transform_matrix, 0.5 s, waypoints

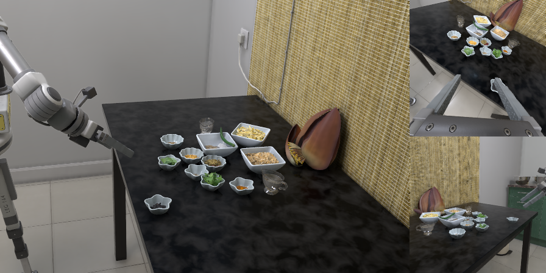R 451 444 155, -24 71 -67, 89 43 14, 80. Camera 1501 261 713, -83 34 -44, 34 94 6
matrix: -0.382 0.893 -0.237 0.451 0.564 0.428 0.706 0.444 0.732 0.136 -0.668 0.155; gripper: 0.080

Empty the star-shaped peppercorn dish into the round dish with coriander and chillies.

matrix: -0.131 0.981 -0.145 0.532 0.521 0.192 0.832 0.472 0.843 0.033 -0.536 0.083
